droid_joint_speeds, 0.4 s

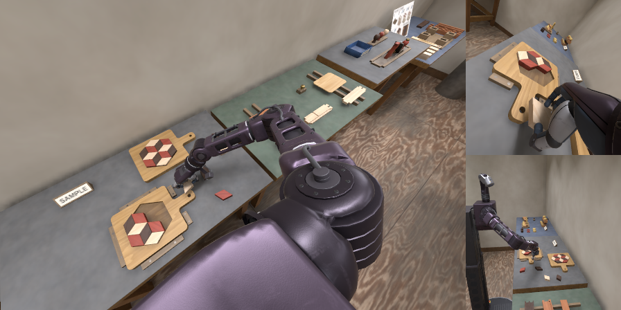R joints 54 44 -93 95 79 -32 -27, 423 -75 66, -3 1 -100, 30 95 0, 21, tips 14 16 91, 14 62 92, 5 38 53, -8 35 47, -18 35 43. Torso joints 857. Base. Head -40 57. Camera 104 -48 704, 41 -34 -84, -64 -77 0

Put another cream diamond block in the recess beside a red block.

[-0.33, -0.64, 0.45, -0.13, -1.46, -0.50, 1.83, 0.92, 0.000, 0.000, 0.000, 0.000, 0.000, 0.000, 0.000, 0.000, 0.000, 0.000, 0.000, 0.000, 0.000, 0.000, 0.000, 0.000, 0.000, 0.000, 0.000, 0.00, 0.00]
